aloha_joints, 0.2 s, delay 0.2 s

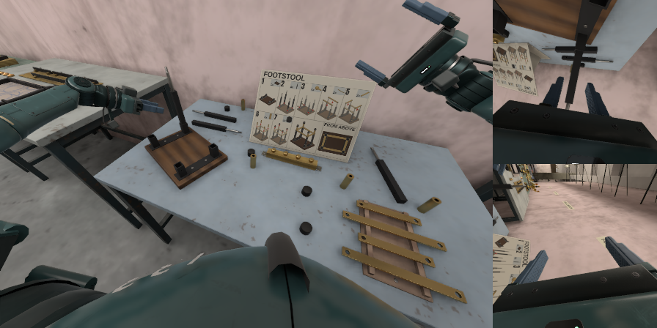R joints 77 55 -68 80 8 40 -16, 609 -203 412, 43 84 32, -28 -21 94, 110. L joints 81 64 -84 57 137 -50 116, 637 454 177, 68 -50 -54, 59 81 0, 42. Torso joints 275. Base. Head 10 46. Camera 109 14 484, 68 12 -72, 17 -98 0
[1.417, 1.125, -1.467, 1.002, 2.397, -0.865, 2.031, 0.39, 1.352, 0.967, -1.190, 1.397, 0.147, 0.701, -0.278, 1.00, 0.275, 0.000, 0.000, 0.000, 0.175, 0.802]

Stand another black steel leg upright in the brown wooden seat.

[1.415, 1.125, -1.467, 1.001, 2.398, -0.865, 2.030, 0.39, 1.296, 0.995, -1.119, 1.428, 0.441, 0.158, 0.059, 1.00, 0.276, 0.000, 0.000, 0.000, 0.175, 0.802]
